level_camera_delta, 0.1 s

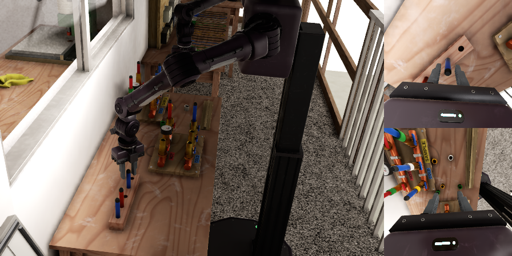R 8 841 1920, 0 100 0, 100 0 -10, 46. L -175 997 1314, 0 100 0, 80 0 60, 35. Base. Camera 1097, 3 51 86, 100 -6 0

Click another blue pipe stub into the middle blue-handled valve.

R500500500500500500500 L500511499500500500500 B500500500
